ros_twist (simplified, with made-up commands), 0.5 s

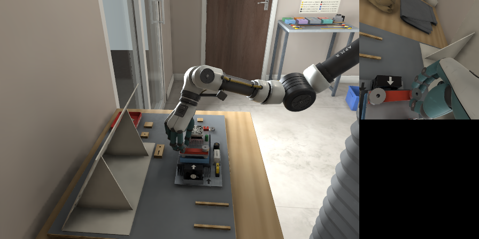R 584 -288 953, 0 0 -100, 74 67 0, 17, tips 15 29 124, 24 61 126, 6 61 126, -10 40 66, -22 39 59. Base. Camera 728 378 1466, -17 -84 -52, -98 21 -2

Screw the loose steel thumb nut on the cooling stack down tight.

twist: {linear: {x: 0.000, y: 0.000, z: 0.000}, angular: {x: -0.01, y: 0.00, z: -1.04}}
gripper: {position: 0.000}
thumb: {thumb_x: 0.006, thumb_y: 0.037, thumb_z: -0.014}
index: {index_x: -0.002, index_y: -0.018, index_z: -0.005}
middle: {middle_x: -0.001, middle_y: -0.017, middle_z: -0.006}
ring: {ring_x: 0.000, ring_y: 0.001, ring_z: -0.009}
little: {little_x: 0.002, little_y: 0.000, little_z: -0.007}
cmd_vel: {linear: {x: 0.000, y: 0.000}, angular: {z: 0.000}}
